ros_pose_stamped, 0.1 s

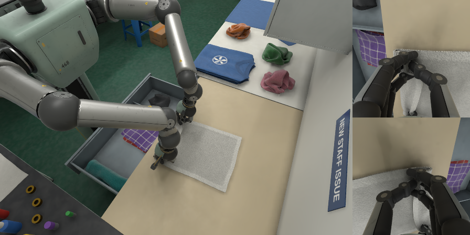R 588 -98 805, -20 2 -98, -98 0 20, 0, tips 0 3 139, 23 0 144, 0 19 150, -23 1 144. L 560 122 808, -22 -1 -97, 97 0 -22, 0, tips 0 3 143, 23 3 144, 0 -13 150, -23 3 144. Base. Camera 832 -359 1592, -32 49 -81, 87 49 -4
right_pose: {position: {x: 0.5884, y: -0.0980, z: 0.8055}, orientation: {x: 0.703, y: -0.705, z: -0.078, w: 0.061}}
right_gripper: {position: 0.0000}
right_thumb: {thumb_x: 0.0000, thumb_y: 0.0026, thumb_z: 0.1394}
right_index: {index_x: 0.0230, index_y: 0.0002, index_z: 0.1442}
right_middle: {middle_x: 0.0000, middle_y: 0.0187, middle_z: 0.1505}
right_ring: {ring_x: -0.0230, ring_y: 0.0009, ring_z: 0.1437}
left_pose: {position: {x: 0.5596, y: 0.1219, z: 0.8079}, orientation: {x: -0.703, y: -0.702, z: 0.084, w: 0.075}}
left_gripper: {position: 0.0000}
left_thumb: {thumb_x: 0.0000, thumb_y: 0.0031, thumb_z: 0.1432}
left_index: {index_x: 0.0230, index_y: 0.0032, index_z: 0.1442}
left_middle: {middle_x: 0.0000, middle_y: -0.0132, middle_z: 0.1503}
left_ring: {ring_x: -0.0230, ring_y: 0.0034, ring_z: 0.1441}
base: {forward: 0.0000, left: 0.0000, turn_left: 0.000}

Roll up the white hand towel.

right_pose: {position: {x: 0.5894, y: -0.0987, z: 0.8059}, orientation: {x: 0.705, y: -0.707, z: -0.052, w: 0.035}}
right_gripper: {position: 0.0006}
right_thumb: {thumb_x: 0.0000, thumb_y: -0.0134, thumb_z: 0.1456}
right_index: {index_x: 0.0230, index_y: 0.0088, index_z: 0.1465}
right_middle: {middle_x: 0.0000, middle_y: 0.0071, middle_z: 0.1453}
right_ring: {ring_x: -0.0230, ring_y: 0.0105, ring_z: 0.1467}
left_pose: {position: {x: 0.5606, y: 0.1221, z: 0.8079}, orientation: {x: -0.706, y: -0.704, z: 0.054, w: 0.045}}
left_thumb: {thumb_x: 0.0000, thumb_y: 0.0093, thumb_z: 0.1452}
left_index: {index_x: 0.0230, index_y: -0.0063, index_z: 0.1465}
left_middle: {middle_x: 0.0000, middle_y: -0.0052, middle_z: 0.1457}
left_ring: {ring_x: -0.0230, ring_y: -0.0065, ring_z: 0.1467}
base: {forward: 0.0001, left: 0.0000, turn_left: 0.000}
